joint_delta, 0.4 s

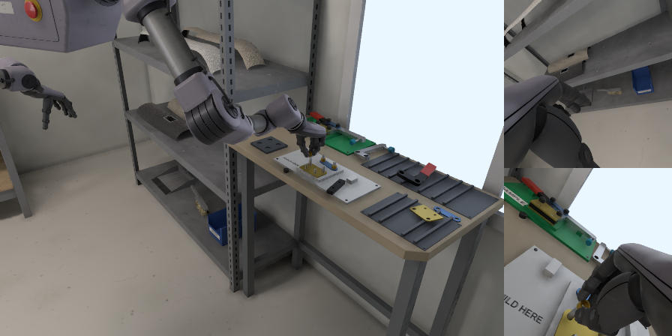R joints -21 38 94 -2 -38 57, 396 -541 63, 14 -8 -99, 85 -49 16, 7, tips 15 34 124, 21 56 126, 5 56 125, -12 43 56, -28 39 51. L joints -59 14 139 -2 -44 16, 180 300 116, 0 0 -100, -100 0 0, 96, tips 15 12 123, 26 -105 124, 5 -106 125, -16 -106 122, -40 -102 103. Torso joints 629. Base. Camera -698 -820 628, 80 35 -49, 40 -92 0

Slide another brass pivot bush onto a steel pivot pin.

R497475467412548554493t502517494i499491497m500493497r500499501l500500500
